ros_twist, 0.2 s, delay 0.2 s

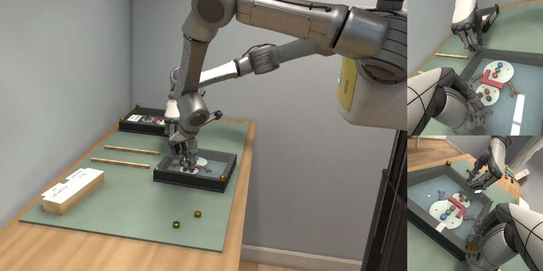R 629 -249 68, -1 -1 -100, 1 100 -1, 9, tips 16 37 134, 26 64 136, 7 62 135, -12 47 60. L 544 -50 71, -24 -4 -97, -71 69 15, 5, tips 17 -40 135, 26 -61 135, 7 -62 136, -11 -43 71. Base. Camera 353 1172 635, 12 -93 -35, -99 -15 6

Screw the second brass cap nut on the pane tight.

right_twist: {linear: {x: 0.000, y: 0.004, z: 0.005}, angular: {x: 0.03, y: -0.02, z: -0.41}}
right_gripper: {position: 0.000}
right_thumb: {thumb_x: 0.000, thumb_y: 0.000, thumb_z: 0.000}
right_index: {index_x: 0.000, index_y: 0.000, index_z: 0.000}
right_middle: {middle_x: 0.000, middle_y: 0.001, middle_z: 0.005}
right_ring: {ring_x: 0.000, ring_y: 0.000, ring_z: 0.000}
left_twist: {linear: {x: 0.000, y: 0.000, z: 0.000}, angular: {x: 0.00, y: 0.00, z: 0.00}}
left_gripper: {position: 0.015}
left_thumb: {thumb_x: 0.000, thumb_y: 0.000, thumb_z: 0.000}
left_index: {index_x: 0.000, index_y: 0.000, index_z: 0.000}
left_middle: {middle_x: 0.000, middle_y: 0.000, middle_z: 0.000}
left_ring: {ring_x: 0.000, ring_y: 0.000, ring_z: 0.000}
cmd_vel: {linear: {x: 0.000, y: 0.000}, angular: {z: 0.00}}
